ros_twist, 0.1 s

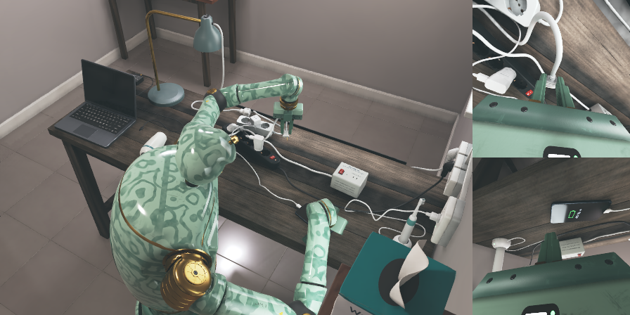R 548 65 907, 36 45 -82, -79 62 -1, 0. L 449 513 927, -1 -4 -100, 99 -15 0, 20. Base. Camera 218 -769 2029, 2 72 -70, 100 -4 -2

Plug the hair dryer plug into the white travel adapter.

right_twist: {linear: {x: 0.000, y: 0.000, z: 0.000}, angular: {x: 0.00, y: 0.00, z: 0.00}}
right_gripper: {position: 0.000}
left_twist: {linear: {x: 0.000, y: 0.000, z: 0.000}, angular: {x: 0.00, y: 0.00, z: 0.00}}
left_gripper: {position: 0.000}
cmd_vel: {linear: {x: 0.000, y: 0.000}, angular: {z: 0.30}}
